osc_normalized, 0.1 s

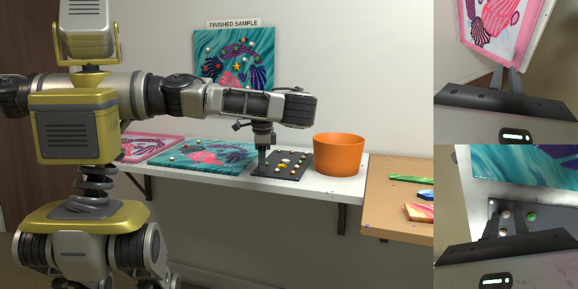R 276 -443 24, 0 0 -100, 100 1 0, 30. L 445 282 131, 54 -20 -82, -77 28 -57, 14. Base. Camera -869 -394 416, 96 8 -27, 8 -100 -2

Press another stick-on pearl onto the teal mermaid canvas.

[0.000, 0.000, 0.000, 0.000, 0.000, 0.000, 0.99, 0.000, 0.000, 0.000, 0.000, 0.000, 0.000, 0.74, 0.000, 0.000, 0.000]
